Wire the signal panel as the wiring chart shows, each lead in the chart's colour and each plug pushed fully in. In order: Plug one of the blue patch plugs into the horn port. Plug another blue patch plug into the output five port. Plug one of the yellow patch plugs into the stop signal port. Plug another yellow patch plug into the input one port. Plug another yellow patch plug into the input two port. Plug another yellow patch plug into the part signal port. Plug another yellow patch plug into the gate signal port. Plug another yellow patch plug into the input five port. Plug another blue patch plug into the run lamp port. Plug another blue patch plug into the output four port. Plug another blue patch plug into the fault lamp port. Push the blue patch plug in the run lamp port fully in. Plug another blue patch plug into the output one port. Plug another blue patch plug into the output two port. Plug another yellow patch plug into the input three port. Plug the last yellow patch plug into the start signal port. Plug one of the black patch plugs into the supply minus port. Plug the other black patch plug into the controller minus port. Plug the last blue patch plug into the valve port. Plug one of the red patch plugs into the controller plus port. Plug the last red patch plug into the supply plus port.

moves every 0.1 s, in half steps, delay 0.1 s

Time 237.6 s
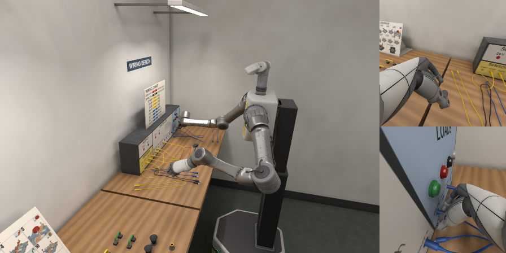C521 R469714776444583498523517596001t518539622i519564624m507548568r489546560e575672721 L482682543479580556594500534012t516469622i518429623m507453580r489457571e583638465

R504492500t500498500i500501499e502496507
R510474502t499494500i499505499m500499503r500499502e508494514
R520452503t499493500i499508500m500499506r500499506
R543442493500508500500i499506501m500500506r500499507
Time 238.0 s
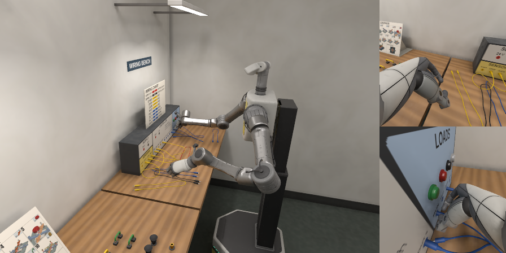C521 R472707776444583499524517596010t517533622i518570623m507547572r489545564e577672724 L482682543479580556594500534012t516469622i518429623m507453580r489457571e583638465

R572446480502518501500i500502501m500500507r500499506
R590458459506530500500m500500506r500499505
R600474439509540499500t500499500m499499505r500499504e546546464
R596490421509546499500e532548448
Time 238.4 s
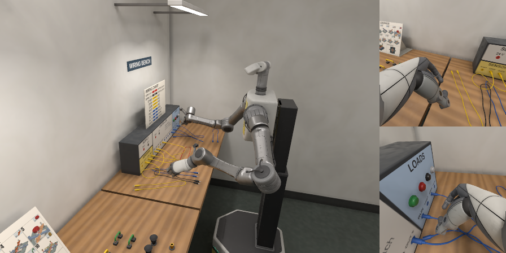C521 R489699768445582514542513590012t517531622i518571624m507547579r489544570e589680720 L482682543479580556594500534012t516469622i518429623m507453580r489457571e583638465

R587502409510548497500m500500501e517546432
R581510402510548495500e503546407
R579514402508550495500e492548373
R575528402508550495500e490538372
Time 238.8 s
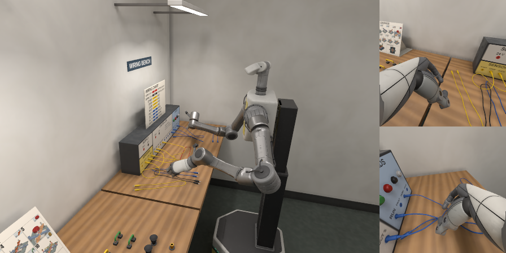C521 R508700749455581538571507570012t516531622i518571624m507547580r489544571e591691699 L482682543479580556594500534012t516469622i518429623m507453580r489457571e583638465

R568546408509548493500e495526381
R549562437507542494500e492514401
R525572467504532495500e483504421
R509562486502518494500e485500449
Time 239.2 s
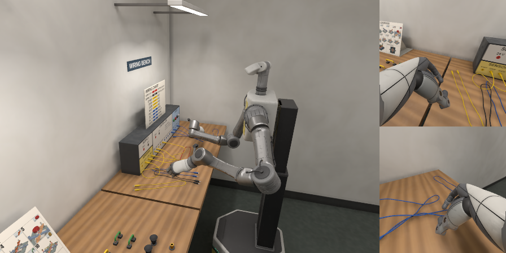C521 R519712735472580553589501545012t516531622i518571624m507547580r489544571e590695678 L482682543479580556594500534012t516469622i518429623m507453580r489457571e583638465

R504542495501508498500
R503520499500502500500
R504506501
hold
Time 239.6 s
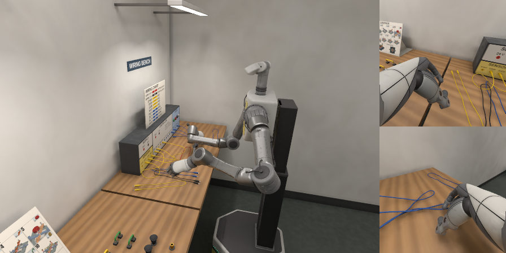C521 R519718735475580555591500542012t516531622i518571624m507547580r489544571e590695675 L482682543479580556594500534012t516469622i518429623m507453580r489457571e583638465

hold
R509498516500490500500
R513498533500482500500
R516512536500476500500
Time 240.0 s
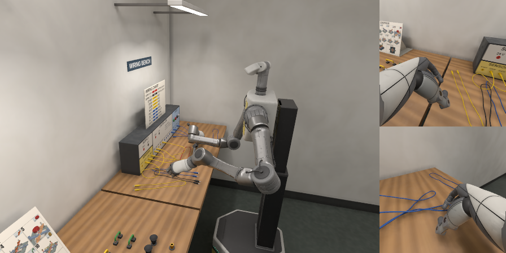C521 R520718738471580553588500548012t516531622i518571624m507547580r489544571e593696677 L481682543479580556594500534012t516469622i518429623m507453580r489457571e583638465

R516526532499472502500
R510530519499480502500
R506528507
R502520501500498500500
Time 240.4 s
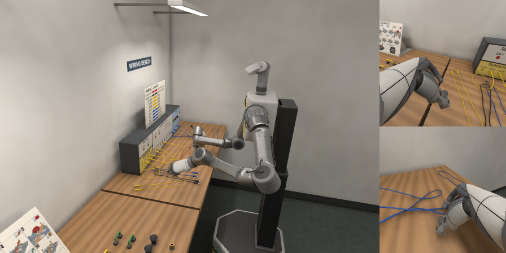C521 R522725742464580548580500560012t516531622i518571624m507547580r489544571e601698680 L482682543479580556594500534012t516469622i518429623m507453580r489457571e583638465

R502512501
R502506501
hold
hold
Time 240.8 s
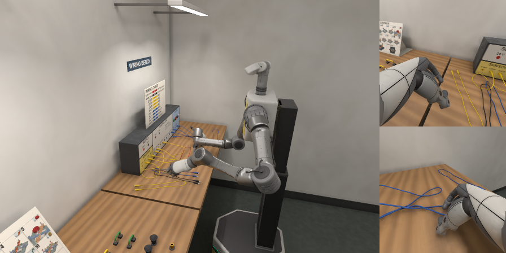C521 R522726742464580548580500560012t516531622i518571624m507547580r489544571e602698680 L482682543479580556594500534012t516469622i518429623m507453580r489457571e583638465

Rt500501500i500498500
Rt501504500i500495500
Ri500495500
Rt501504500i501495500
Rt501504500i501495500
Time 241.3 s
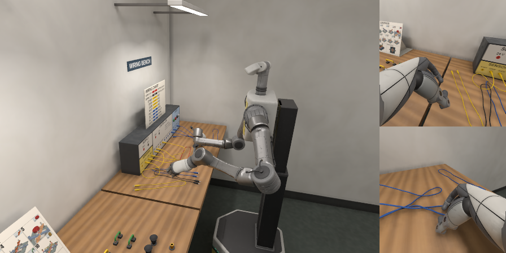C521 R522726742464580548580500560006t517534622i519566624m507547580r489544571e602698680 L482682543479580556594500534012t516469622i518429623m507453580r489457571e583638465

Rt501504500i501495500
Rt501504501i500495500
Rt501504501i500495500
Rt501505500i500495500
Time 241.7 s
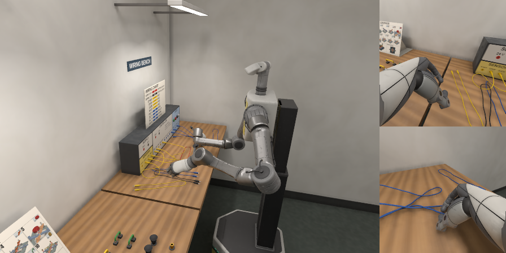C521 R522726742464580548580500560000t518539623i519560624m507547580r489544571e602698680 L482682543479580556594500534012t516469622i518429623m507453580r489457571e583638465

Rt501506499i501495499
Rt501506500i501494499
Rt500503499i500497499
Rt501506497i501493496
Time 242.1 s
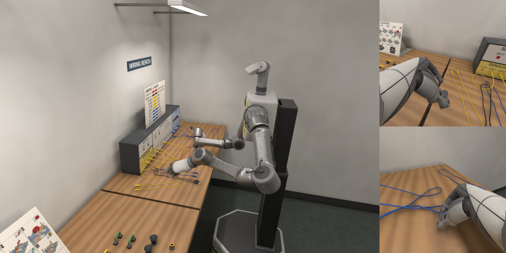C521 R522726742464580548580500560000t518541624i519558625m507547580r489544571e602698680 L482682543479580556594500534012t516469622i518429623m507453580r489457571e583638465

Rt501512495i502488493m500500497r500500497
Rt502516494i503486492
Rt502515494m500500496r500500497
Rt502515494m500500497r500500497
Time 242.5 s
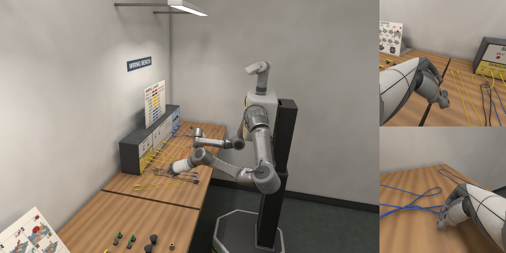C521 R522726742464580548580500560000t518542623i519557624m507547576r489544568e602698680 L482682543479580556594500534012t516469622i518429623m507453580r489457571e583638465

Rt502514494m500500497r500500497
Rt502514494m500500497r500500497
Rt502514494m500500497r500501497
R502498501t502514494m500500497r500501497
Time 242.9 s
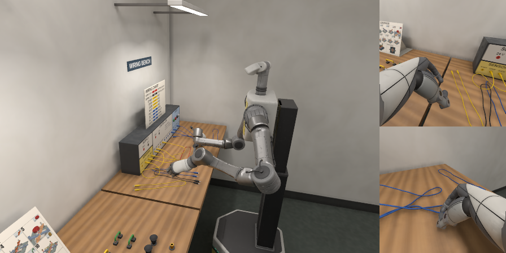C521 R522726742464580548580500560000t518542623i519557624m507547573r489544564e602698680 L482682543479580556594500534012t516469622i518429623m507453580r489457571e583638465

R502492501t502514494m500500497r500501497
R502486501t502514494m500500497
R502480494t502514494m500501497r500501498
R504476482t502514494e501500498
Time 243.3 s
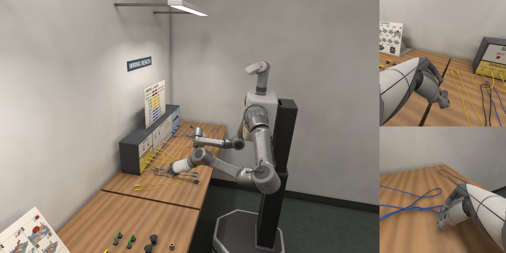C521 R522723741464580548580500560000t518542623i519557624m507548569r489546561e601698679 L482682543479580556594500534012t516469622i518429623m507453580r489457571e583638465

R505474463t502514494r500501499
R504474448t502514494
R505474440t502514494
R505476436t502514494
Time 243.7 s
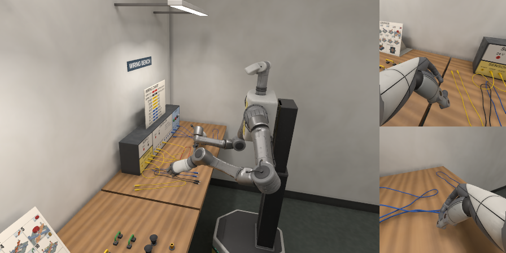C521 R523718731464580548580500560000t518542623i519557624m507548568r489546560e602698674 L482682543479580556594500534012t516469622i518429623m507453580r489457571e583638465

R502476439t502514494e495500479
R496470443t502514494e490498492
R491464450t502514494e480496497
R486458452t502514494e472494479
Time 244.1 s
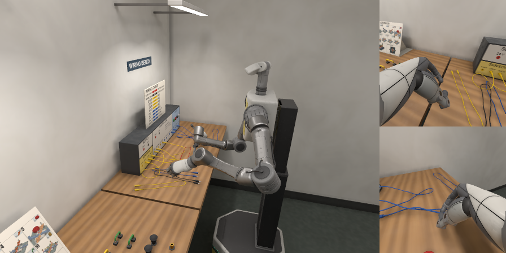C521 R522711717464580548580500560000t518542623i519557624m507548568r489546560e600698671 L482682543479580556594500534012t516469622i518429623m507453580r489457571e583638465

R483452455500500500500t502514494e464490453
R482454461t502514494e463486444
R488470476t502514494e475490463
Rt502514494
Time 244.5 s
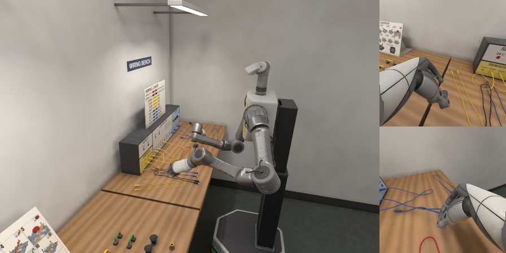C521 R518702709464580548580500560000t518542623i519557624m507548568r489546560e594696661 L482682543479580556594500534012t516469622i518429623m507453580r489457571e583638465

Rt502514494
Rt502514494
Rt502514494
R503498499t502514494
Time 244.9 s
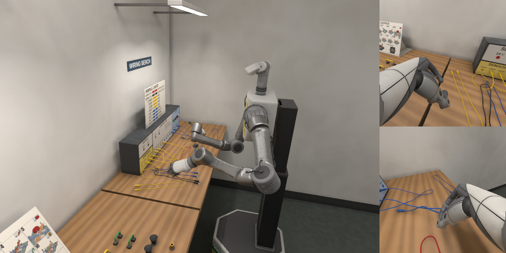C521 R518702709464580548580500560000t518542623i519557624m507548568r489546560e594696661 L482682543479580556594500534012t516469622i518429623m507453580r489457571e583638465

Rt502514494
Rt502514494
Rt502514494
Rt502514494
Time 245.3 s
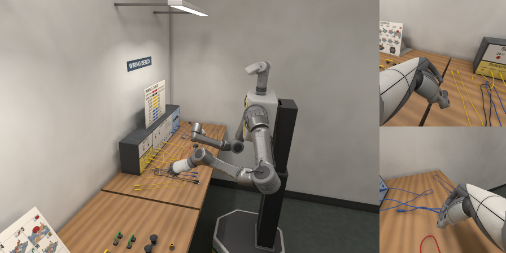C521 R518702709464580548580500560000t518542623i519557624m507548568r489546560e594696661 L482682543479580556594500534012t516469622i518429623m507453580r489457571e583638465

Rt502514494
Rt502514494
Rt502514494
Rt502514494
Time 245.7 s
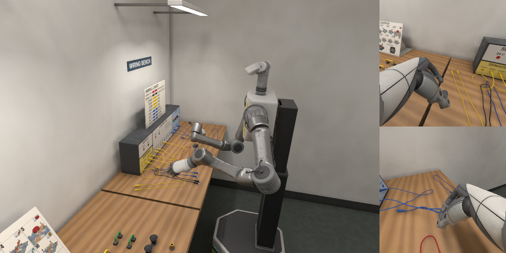C521 R518702709464580548580500560000t518542623i519557624m507548568r489546560e594696661 L482682543479580556594500534012t516469622i518429623m507453580r489457571e583638465

Rt502514494
Rt502514494
Rt502514494
Rt502514494
Rt502514494
Rt502514494
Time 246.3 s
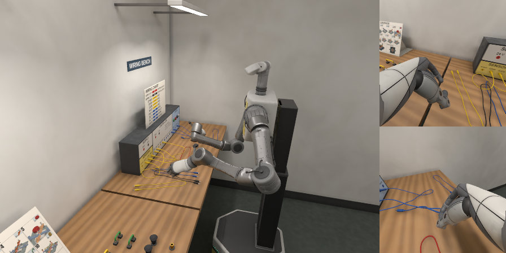C521 R518702709464580548580500560000t518542623i519557624m507548568r489546560e594696661 L482682543479580556594500534012t516469622i518429623m507453580r489457571e583638465

Rt502514494
Rt502514494
Rt502514494
R498500499500498500500t502514494
R489500494500490500500t502514494e500500511
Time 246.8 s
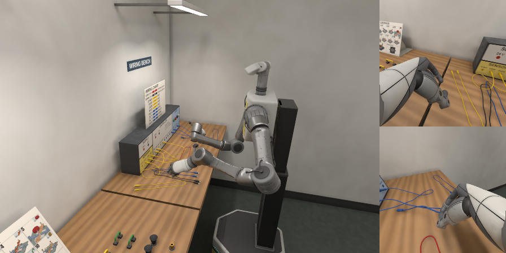C521 R518702709464580548580500560000t518542623i519557624m507548568r489546560e594696661 L482682543479580556594500534012t516469622i518429623m507453580r489457571e583638465

R481502489500482500500t502514494e502502522
R472502483500478500500t502514494e501504530
R465504479499472502500t502514494e500504540
R457506473499464502500t502514494e502502539
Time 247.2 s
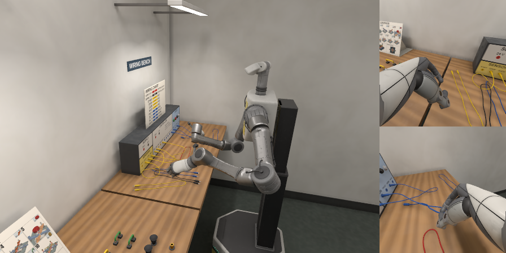C521 R512703705457580543570500571000t518542623i519557624m507548568r489546560e594697668 L482682543479580556594500534012t516469622i518429623m507453580r489457571e583638465

R454506468500460500500t502514494e504500525
R457504460498458499500t502514494e505500515
R461504456497458501500t502514494e508502512
R467504451499458502500t502514494e513504511
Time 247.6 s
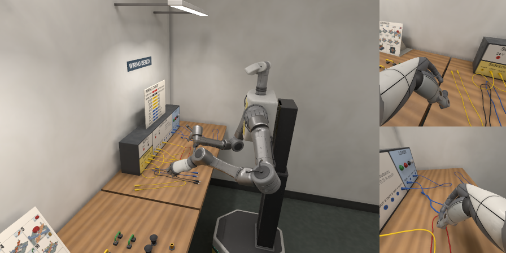C521 R501705697447580528547499588000t518542623i519557624m507548568r489546560e596697672 L482682543479580556594500534012t516469622i518429623m507453580r489457571e583638465

R473504445499458502500t502514494e515504510
R481506444497460501500t502514494e517504511
R493508444497466501500t502514494
R511512447t502514494
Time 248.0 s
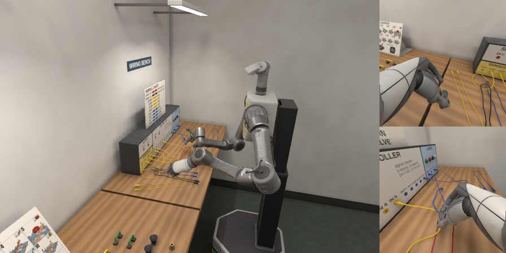C521 R495707685441580512519500598000t518543623i519557624m507548568r489546560e599698674 L482682543479580556594500534012t516469622i518429623m507453580r489457571e583638465

R531514456499494502500t502513494
R550514474t501511494
R564514490t500506497i503479489e558510505
R569514498t499503499i503478488e560508510
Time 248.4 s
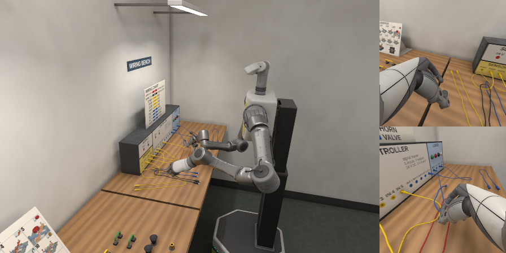C521 R502710680440580508513500599000t520552619i519564628m507548568r489546560e609700673 L481682544479580556594500534012t516469622i518429623m507453580r489457571e583638465

R567516508t500504499i503478488e562504510
R564518511t500503499e564502511
R563520515t499503498e563500513
R561520521t500503498e563498515
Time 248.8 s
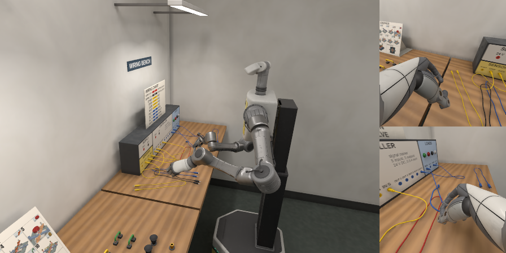C521 R515715683440579508513500599000t520553619i520565629m507548568r489546560e624700678 L481682543479580556594500534012t516469622i518429623m507453580r489457571e583638465

R559520524t500503498i503477487e559494518
R555522529t500504498e558492522
R554524533t499504498
R553524535t500504498e560490505
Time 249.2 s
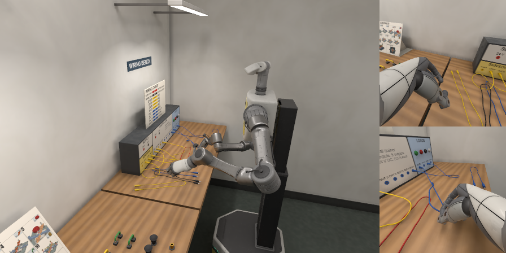C521 R526720691440579508513500599000t520553619i518565628m507548568r489546560e637699684 L482682543479580556594500534012t516469622i518429623m507453580r489457571e583638465

R548520533t500505498
R538516529t500507497i504481489
R523512524t501508497
R511506515t501508497
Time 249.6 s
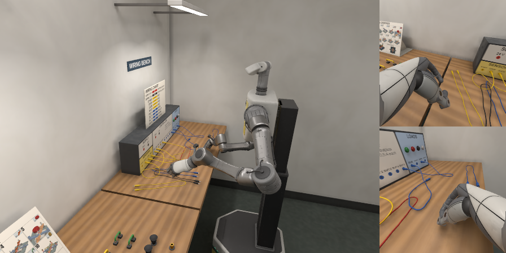C521 R535724697440580508513500599000t519548620i519559626m507548568r489546560e646696685 L482682543479580556594500534012t516469622i518429623m507453580r489457571e583638465

R505502508t500508497i503484490
Rt500508497
R504498501t500508497i502484490
Rt501508497
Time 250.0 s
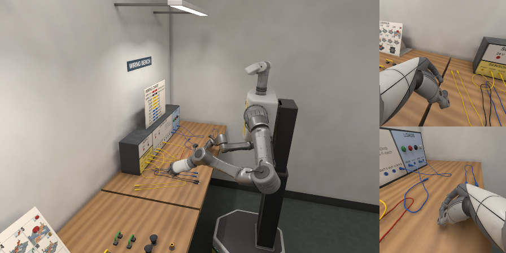C521 R536725698440580508514500599000t519548620i523559626m507548568r489546560e647696685 L482682543479580556594500534012t516469622i518429623m507453580r489457571e583638465

Rt501508497
R502488501t500507498i500486491m500500501r500500501
R502464501t499498500i499494494m500499505r500498504
R502440505500496500500t498487501i498506497m499499510r500499507e490500509
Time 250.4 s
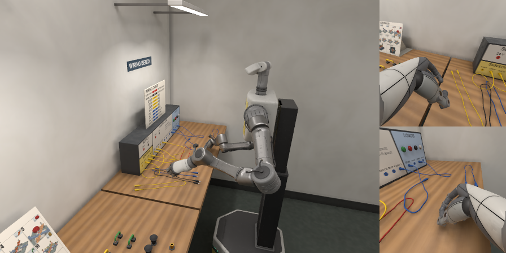C521 R536723698440580508514500599000t519548621i521559626m507548568r489546561e647696685 L482682543479580556594500534012t516469622i518429623m507453580r489457571e583638465

R501422515500488500500t497483501i498512498m499501508r500498509e492496533
R500414534500476500500t498486502i498512501m500500506r500498507e500486564
R497414559500460500500i498507501m500499504r500499504e516466606
R496420580500448500500i499502500m500500502e531440640
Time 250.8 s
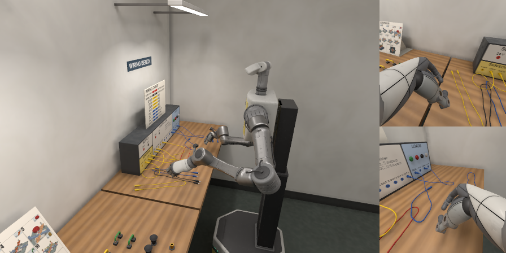C521 R536705703440580500500500600011t517532622i518570624m507547578r489543571e648693699 L482682543479580557594500534012t516469622i518429623m507453580r489457571e583638465

R496428590500444500500m500500501e544410657
R494434596500444500500e549382659
R493438598500444500500e550356651
R494442590499450502500e542348627
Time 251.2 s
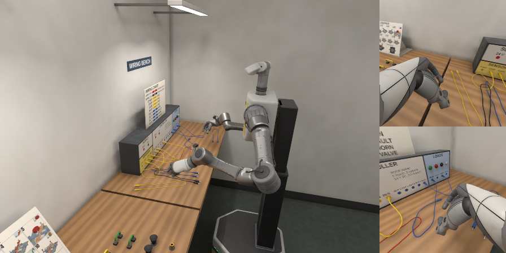C521 R534691722446580475459500591012t516530622i518571624m507547580r489544571e657668733 L482682543479580556594500534012t516469622i518429623m507453580r489457571e583638465

R496452573499460502500
R498466551499474502500
R500482523499488502500
hold
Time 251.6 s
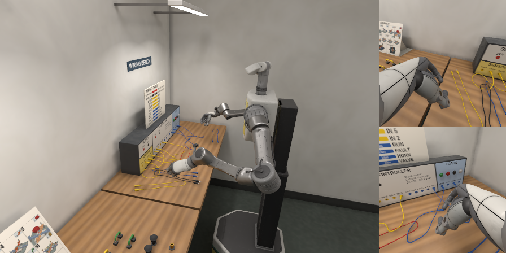C521 R533682735454580461436500577012t516530622i518571624m507547580r489544571e661647748 L482682543479580556594500534012t516469622i518429623m507453580r489457571e583638465

hold
hold
B501497494
B503490482
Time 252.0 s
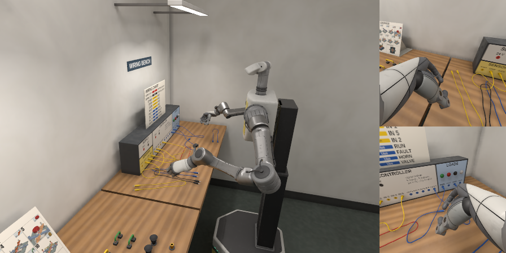C521 R533682735454580461436500577012t516530622i518571624m507547580r489544571e662647748 L482682543479580556594500534012t516469622i518429623m507453580r489457571e582638466

B504482468
R503504510 B506475455
B507470445
B508465437
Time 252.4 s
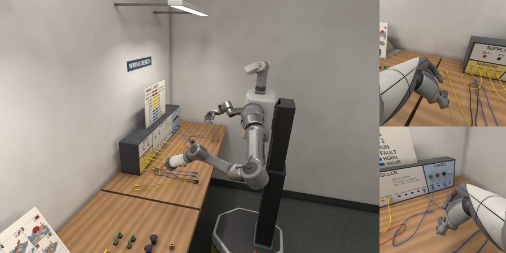C521 R548682753450580467445500584012t516530622i518571624m507547580r489544571e680647752 L475682569486580559597500523012t516469622i518429623m507453580r489457571e564638483

B509462431
B509460428
B508460427
B508461430
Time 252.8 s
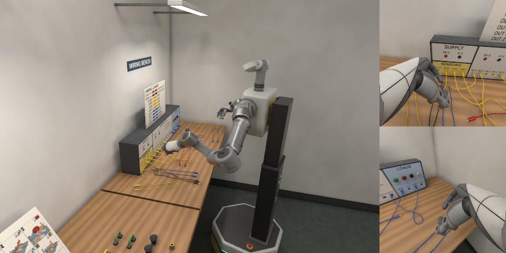C521 R582682784444580478464500593012t516530622i518571624m507547580r489544571e712647754 L472682618499580560600500502012t516469622i518429623m507453580r489457571e540638516

B508465436
B507470445
B506475455
B505482467
